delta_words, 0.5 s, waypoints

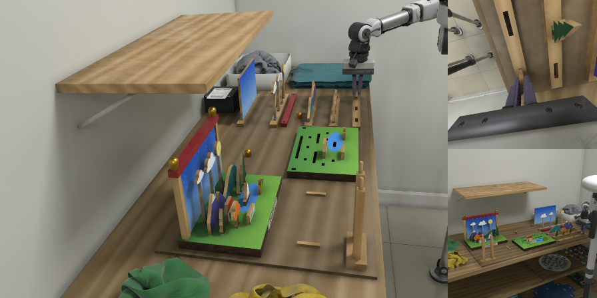R 456 583 1533, -1 100 0, -96 0 27, 7. Base. Camera 635, -4 45 89, 100 9 0

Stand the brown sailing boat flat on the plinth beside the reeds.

R left 10 up 35 near 15 tipaway 0 close 7
